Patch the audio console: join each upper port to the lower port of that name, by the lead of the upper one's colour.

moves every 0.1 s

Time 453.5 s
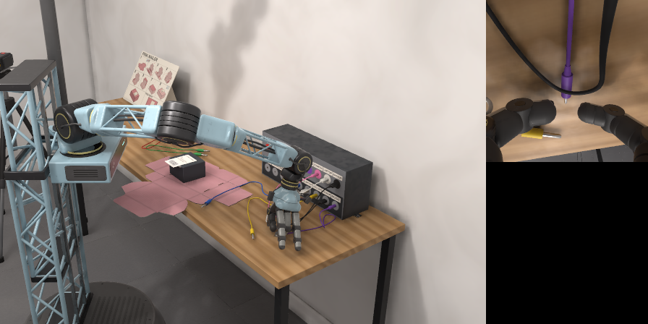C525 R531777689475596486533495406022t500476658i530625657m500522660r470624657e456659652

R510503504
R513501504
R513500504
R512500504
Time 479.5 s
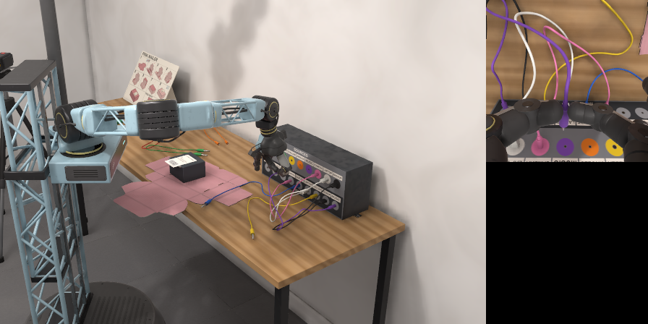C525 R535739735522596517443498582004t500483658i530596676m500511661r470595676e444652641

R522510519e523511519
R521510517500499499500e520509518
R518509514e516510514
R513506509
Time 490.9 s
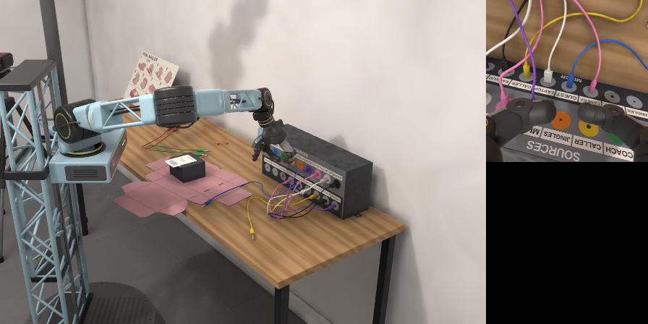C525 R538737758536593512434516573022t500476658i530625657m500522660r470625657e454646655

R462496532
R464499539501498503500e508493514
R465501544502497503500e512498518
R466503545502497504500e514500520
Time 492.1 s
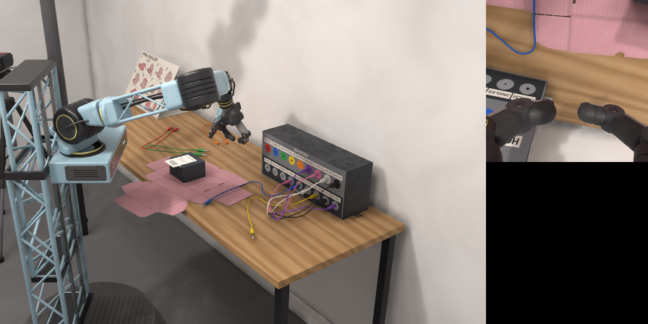C525 R494739811522595520426503568022t500476658i530625657m500522660r470625657e469642684

R466502545501497503500e515504537
R466502545501497503500e514504539
R465502546502497503500e513505540
R466502546502497503500e512505541
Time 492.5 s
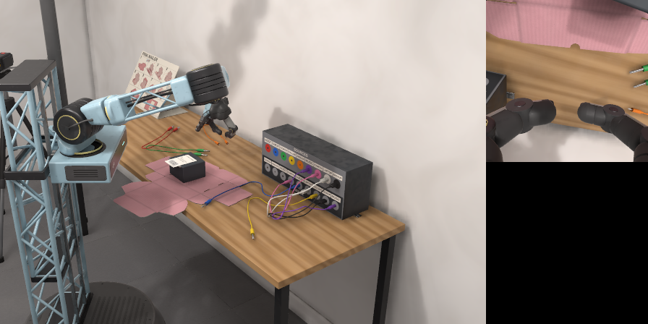C525 R480740830518596523424499565022t500476658i530625657m500522660r470625657e474643701

R468502542502498503500e509504540
R480501527501499502500e506504525
R492500510
hold
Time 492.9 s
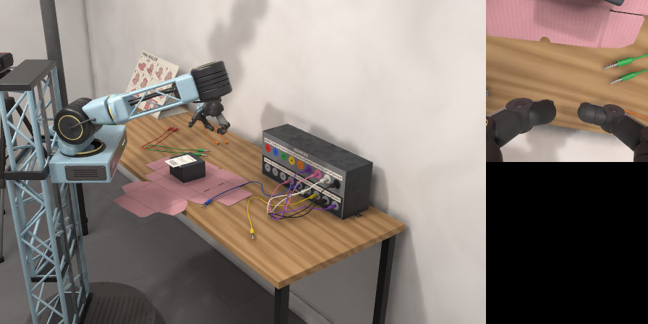C525 R473740840515596524423497564022t500476658i530625657m500522660r470625657e477645712

hold
R487502518501498501500
R474504537501497501500e505504539
R467506549500497501500e506507552
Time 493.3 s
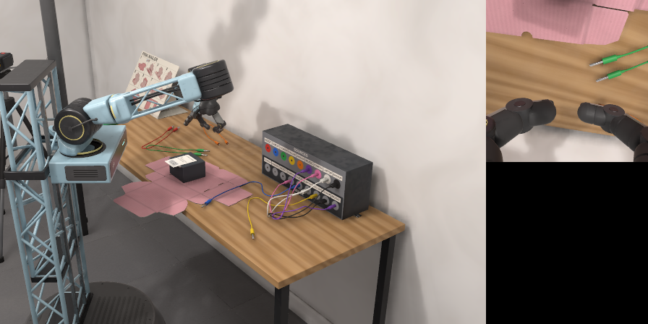C525 R468741846514596525422495562022t500476658i530625657m500522660r470625657e478646719

R468507548500497501500e504509553
R469507546500496500500e501507553
R469508547501496500500e499508552
R468508548501496500500e497509552
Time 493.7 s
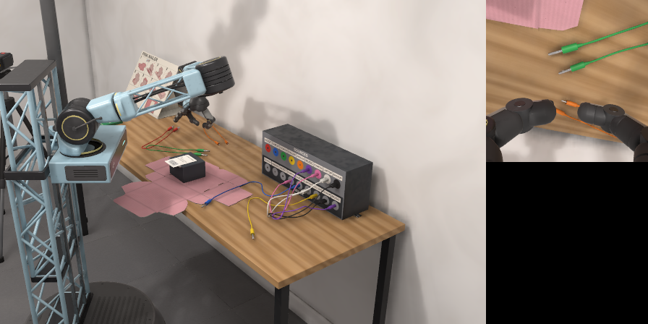C525 R453745868512596525418495558022t500476658i530625657m500522660r470625657e479649741

R469508547500496500500e495510552
R469507547500496500500e492510553
R468508548501497500500e490511551
R469508547501497500500e488511549
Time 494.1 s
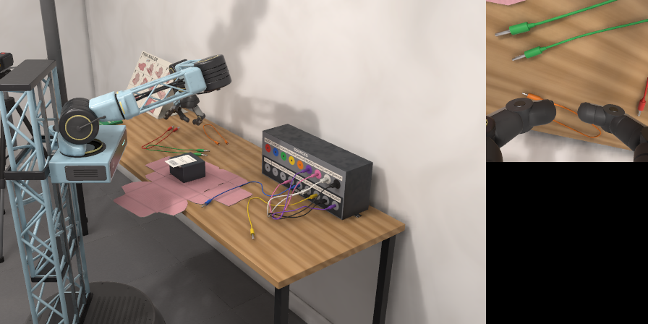C525 R440748888510596525416495554022t500476658i530625657m500522660r470625657e475653764

R469508546501496500500e486512548
R469507547501496500500e483512549
R469508547501496500500e481513548
R469507547501496499500e479513547
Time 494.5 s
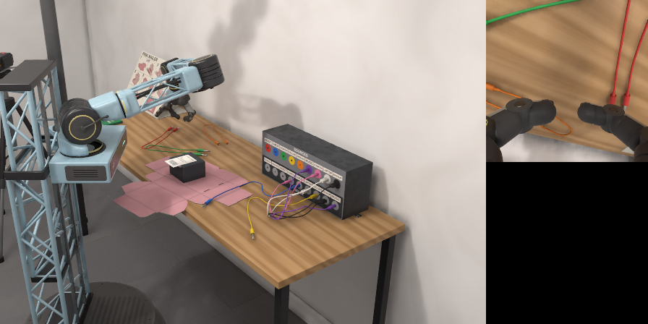C525 R429751905509596526413495549022t500476658i530625657m500522660r470625657e468658784

R469507547501496499500e477514546
R470508546501497500500e476514543
R472510544501497500500e474514542
R474511540e475515537
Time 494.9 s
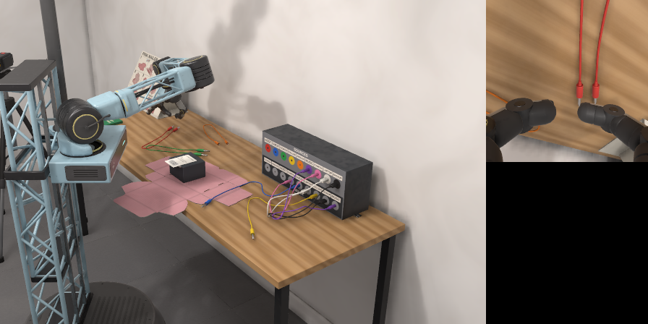C525 R415755926508596526411495545022t500476658i530625657m500522660r470625657e458664803

R477513536501498500500e476515533
R482513530e480514526
R487512523e484512520
R491510515e489508513
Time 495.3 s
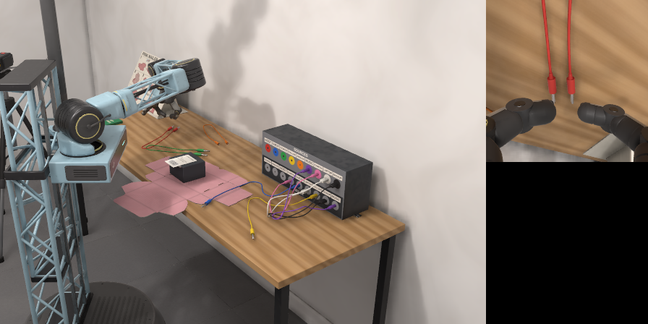C525 R408760937507596526410495544022t500476658i530625657m500522660r470625657e449670815

R495506510e493506508
R498503504
R500501501
hold
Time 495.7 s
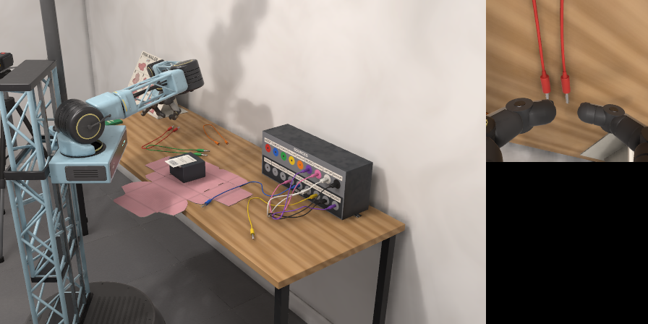C525 R407762940507596527410495544022t500476658i530625657m500522660r470625657e447672817

hold
R504499498501497501500
R509500497501494502500
R516502495502491503500
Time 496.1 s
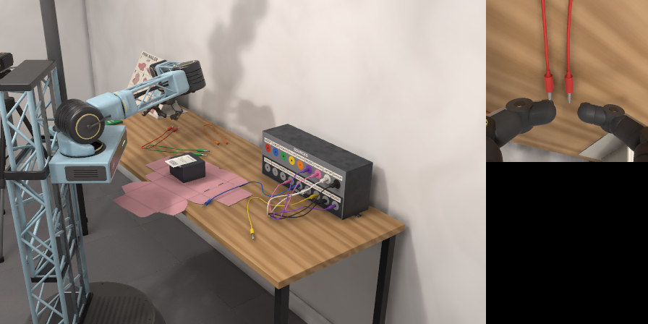C525 R409762939504596528408493539022t500476658i530625657m500522660r470625657e449672815

R517507495502489504500
R515515496501491504500e514519487
R510523498501494503500e508522494
R504528499e504520497
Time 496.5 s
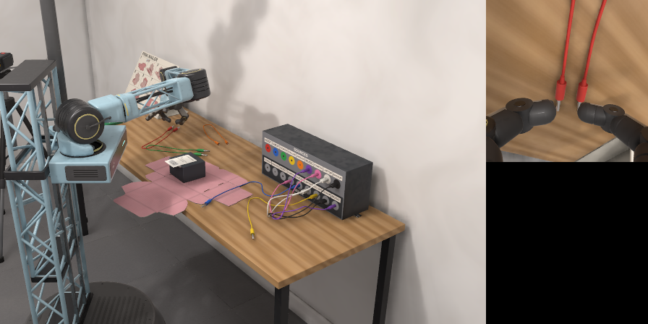C525 R414768938497595530405488528022t500476658i530625657m500522660r470625657e454679810

R501527499e502516502
R499521499500500500500e499512502
R500516500e500508502
R500510500e500506502
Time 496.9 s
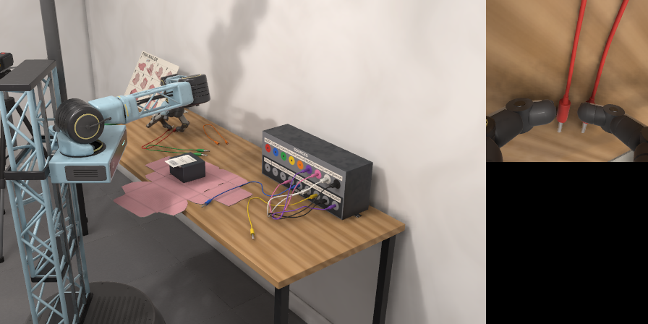C525 R414777937496595530405488528022t500476658i530625657m500522660r470625657e454684811

R500506500
hold
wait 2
R500500499
R500501500
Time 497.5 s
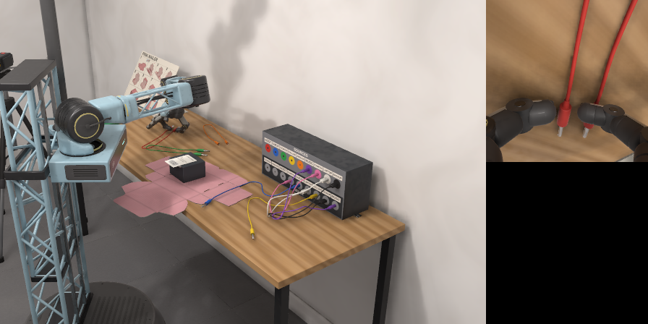C525 R415779937496595530405488528022t500476658i530625657m500522660r470625657e454685811

R501502500
R500503500
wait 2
Rt500501501m500498500
Rt500504501m500495500
hold
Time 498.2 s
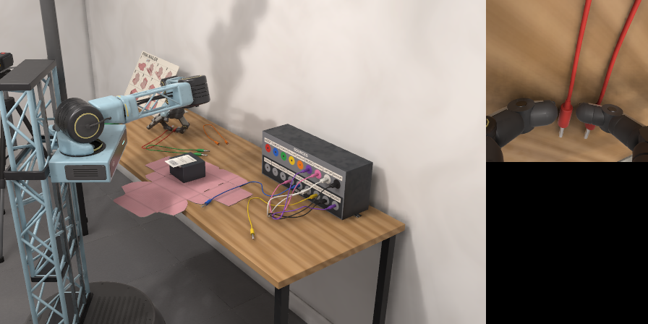C525 R415779937497595530405488528019t500478657i530625657m500520660r470625657e454685811

Rt500504501m500495500
Rt500503501m500495500
Rm500495500
Rt500503501m500495500
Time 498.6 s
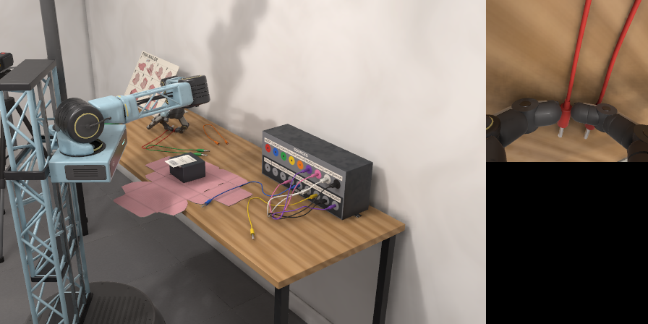C525 R415779937497595530405488528009t500482657i530625657m500514660r470625657e454685811

Rt500499501m500499500
Rt500501499i500497502m500496497r500498501
Ri500495504r500497503
Rt500503499i500493505m500494498r500496503
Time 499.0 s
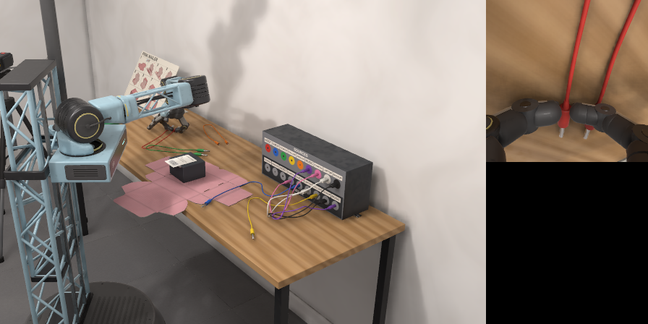C525 R415779938497595530405488528008t500482657i530622659m500513659r470623659e454685811

Ri500495504m500495498r500494505
Ri500496503
Ri500497502m500496498r500495504
R500503500i500498502
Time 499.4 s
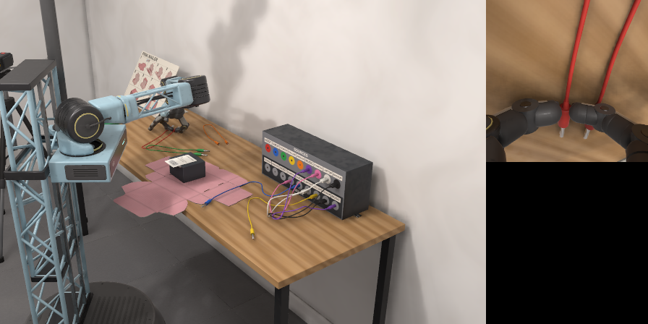C525 R415779938497595530405488528007t500482657i530616663m500512660r470617664e454685811

hold
hold
R499504500
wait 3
R499501500
R499498500
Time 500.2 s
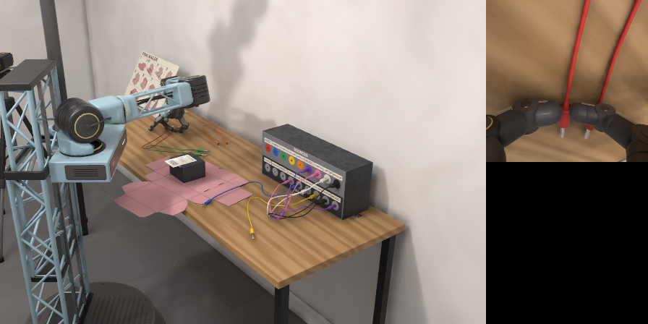C525 R415779938497595530405488528007t500482657i530615664m500513660r470616664e453685811

R500493499
R500487499
R500480500i500499500e502492497
R500478500i500498501r500498501e501492499
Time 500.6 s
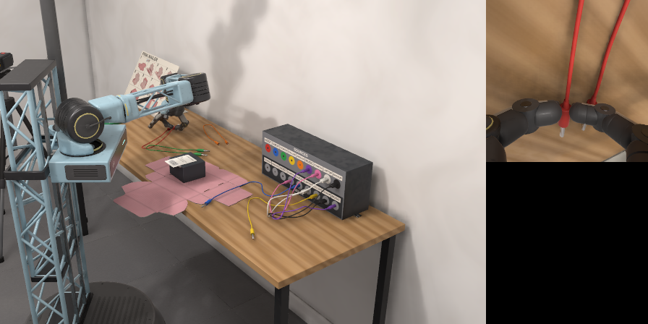C525 R415775937497595530405488528007t500482658i530615665m500513660r470616664e454682811

R500481500i500496503r500496503
R500484500i500496503r500495503
Ri500496503r500495503
R500497500i500497502
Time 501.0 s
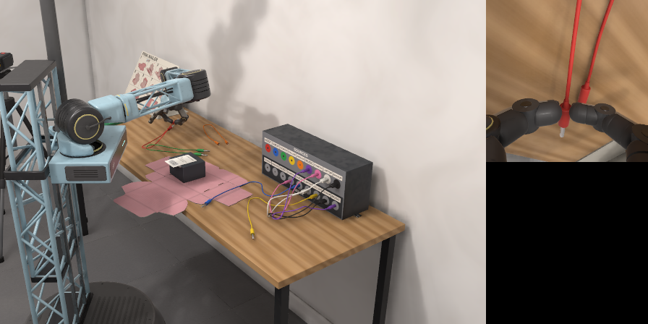C525 R415768938497595530405488528007t500482658i530611668m500513660r470610668e454679810

hold
hold
R499496497
R498491495
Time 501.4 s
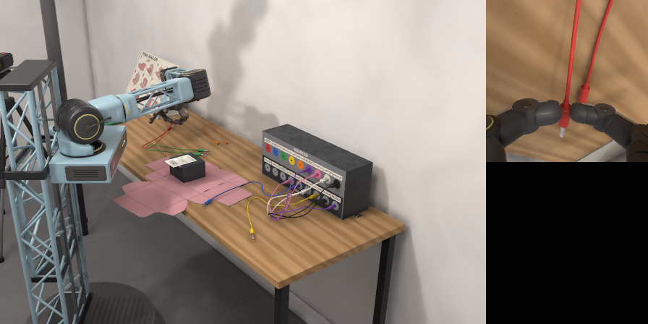C525 R414768937496595530405488528007t500482658i530609668m500513660r470609669e454679810

R497484492
R496477490e505488493
R494469486e507483489
R492464483500501500500e506477489
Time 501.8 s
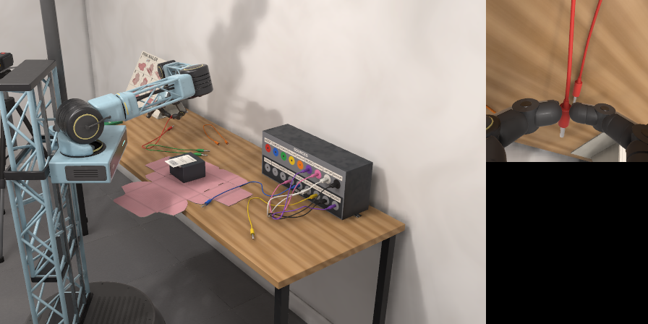C525 R413759933497595530405488528007t500482658i530609669m500513660r470609669e457673806

R491459481500503499500e505470487
R490457480501504499500t500503498m500496499e505468485
R489455478501505498500r500501500e503465485
R490455477502507497500i500501499r500502499e501463485
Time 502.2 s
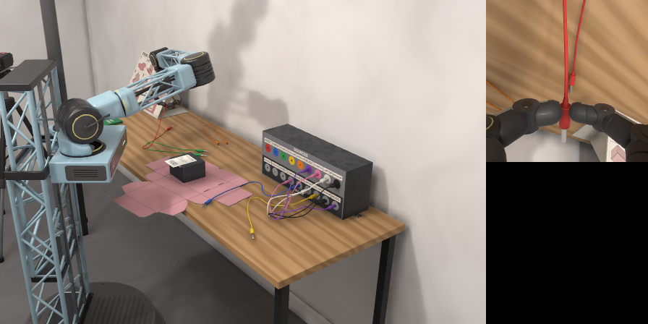C525 R409740924501595532406490534006t500482657i530609669m500512660r470610668e459660800

R489455477502508496500t500504498i500502498m500495498r500503498e498461486
R489455477502509496500e495460486
R489454477502510496500t500505498i500501499m500494497r500501499e493460487
R488454477502510496500i500500501m500493497r500499501e491460487
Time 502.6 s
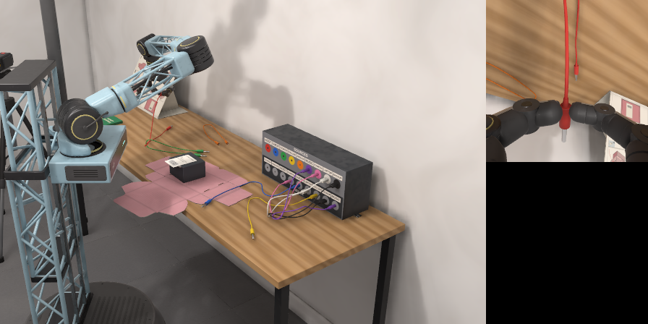C525 R405724916510593535410493544006t500483657i530611667m500512660r470612667e458644794

R489454477501510496500t500506497i500499501m500492496r500498501e489460488
R489455477501509496500i500497502m500491496r500497502e487461488
R489454478501509496500t500507497i500496502m500490495r500497502e485462488
R490454479501509495500t500507496i500497502m500489494r500497502e483464489
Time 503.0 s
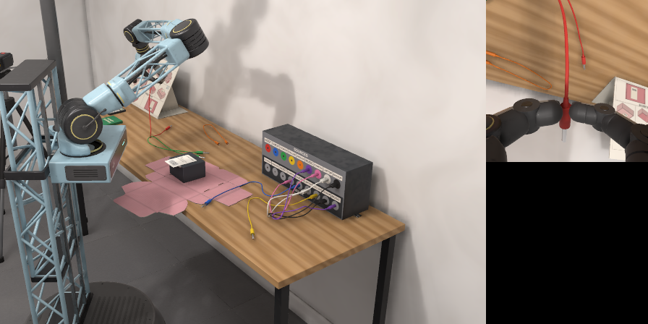C525 R400702905521591536418497557006t500483658i530608669m500512661r470609669e453627788

R491454483501508496500t500508496i500497502m500488494r500497502e483466490
R493454487501508497500i500497502m500487493r500496502e483469491
R496453492501507497500t500509495i500496502m500486493r500496502e484472492
R497452495501506498500i500495503m500485492r500495503e484476493
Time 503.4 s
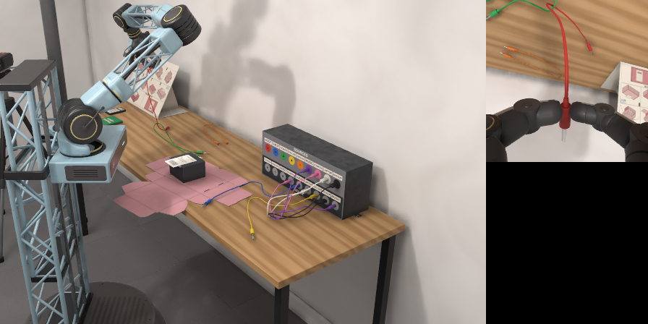C525 R398683900529589535424500565006t500483658i530604671m500512661r470604671e446614784

R499452497501506498500t500510494i500495503m500485491r500496503e484478494
R500452499501506498500i500495503m500484491r500495503e484479495
R500453500501505498500i500495502m500483490r500495502e484480496
R499453500501505499500t500511493i500496502r500497501e483481496
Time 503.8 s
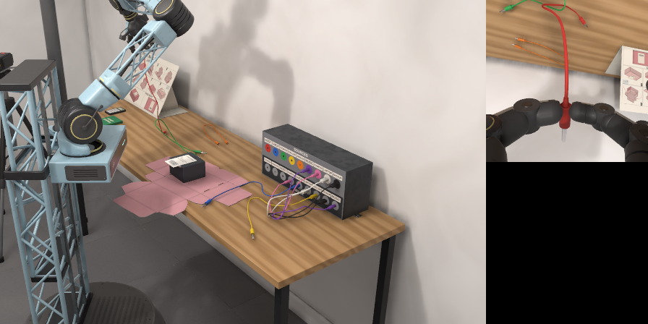C525 R398666900533588534429500570006t500483658i530599674m500512661r470599674e440606781

R500453500501505499500i500497501m500482489r500497501e483482497
R500452500501505498500i500498501r500498501e482482498
R499452500501505498500e481482498
R499453499501505498500e480483499
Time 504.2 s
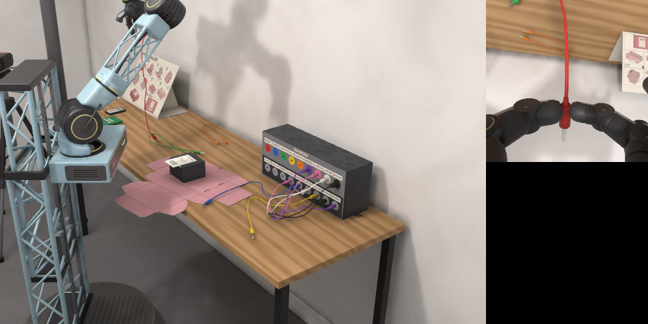C525 R398644900537587533434500575006t500483658i530596676m500512661r470596676e433598780

R500454500502505498500e480484499
R500457500502505498500e481486500
R499464500501504498500i500499501r500499501e483488501
R500470499501503498500e486490502
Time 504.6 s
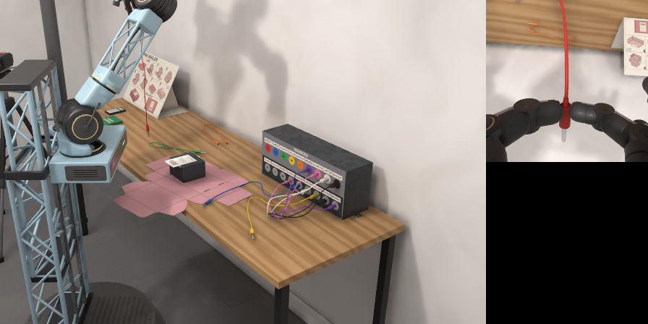C525 R398628900541585532439500579006t500483658i530596676m500512661r470596676e426593779

R500479499501503499500
R501486499
R500493500500501499500
hold
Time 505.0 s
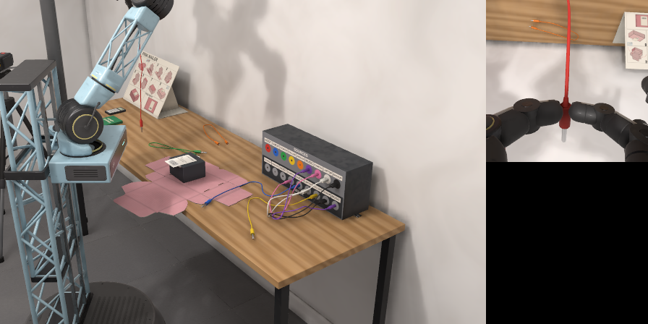C525 R398622900543585531441500581006t500483658i530595677m500512661r470595677e423591780

hold
Rt500508495i500499500m500487492r500499500
Rt500506497m500491495
hold
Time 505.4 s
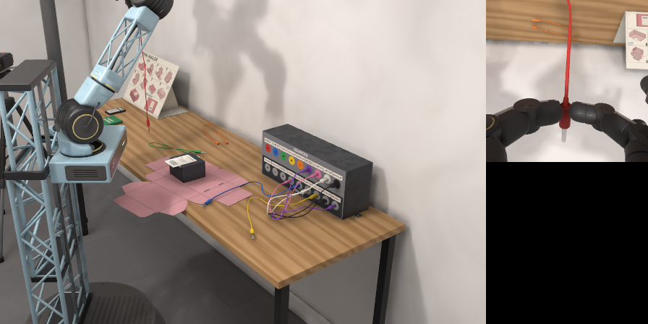C525 R398623900543585531441500581006t500483658i530594677m500512661r470594677e422590780

hold
hold
hold
hold
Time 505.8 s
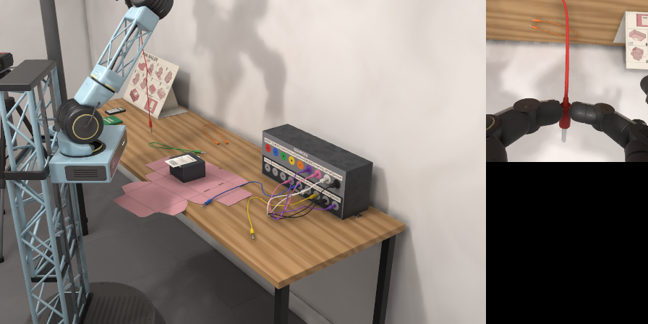C525 R398623900543585531441500581006t500483658i530594677m500512661r470594677e422591780

hold
hold
hold
hold
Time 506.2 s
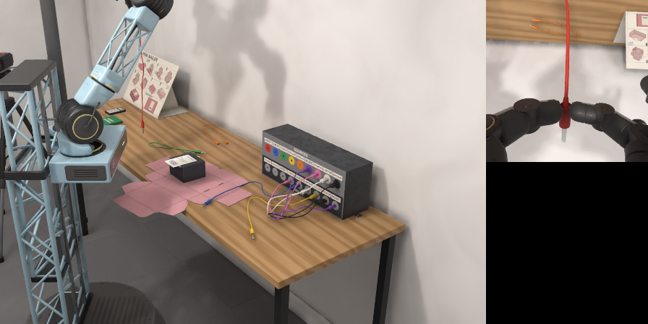C525 R398623900543585531441500581006t500483658i530594677m500512661r470594677e422591780

hold
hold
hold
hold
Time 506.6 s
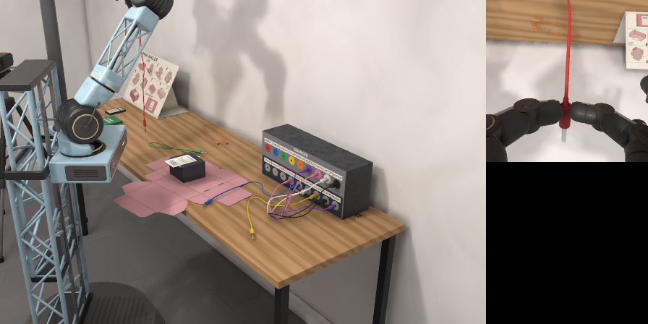C525 R398623900543585531441500581006t500483658i530594677m500512661r470594677e422591780

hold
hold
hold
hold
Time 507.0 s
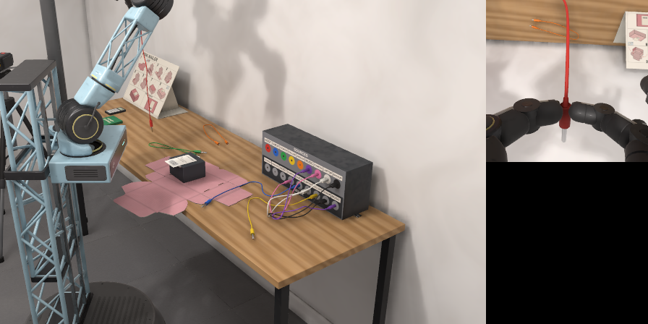C525 R398623900543585531441500581006t500483658i530594677m500512661r470594677e422591780

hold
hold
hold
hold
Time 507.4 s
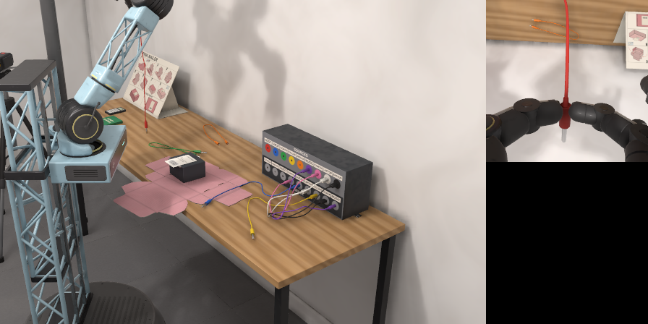C525 R398623900543585531441500581006t500483658i530594677m500512661r470594677e422591780

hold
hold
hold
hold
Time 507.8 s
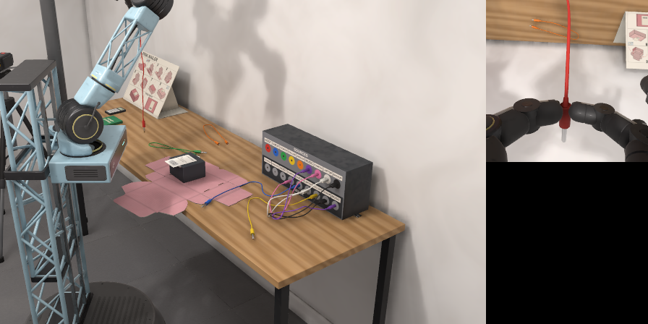C525 R398623900543585531441500581006t500483658i530594677m500512661r470594677e422591780

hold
R502499497
R505499494
R508498491
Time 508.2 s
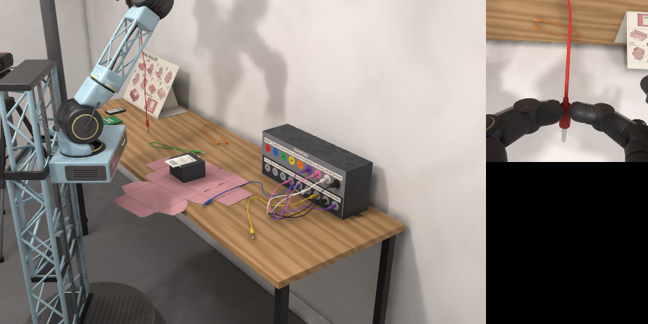C525 R399622898543585531441500581006t500483658i530594677m500512661r470594677e423590778

R510498488
R514497484e511500483
R517497480e514500480
R521497477e515500476
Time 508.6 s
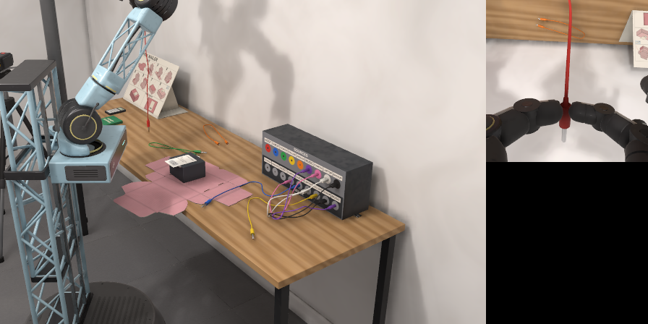C525 R406621892543585532441500581006t500483658i530594677m500512661r470594677e427590772

R523496475e515499472
R526495470e516500468
R530495466e517501464
R533495463e519503460
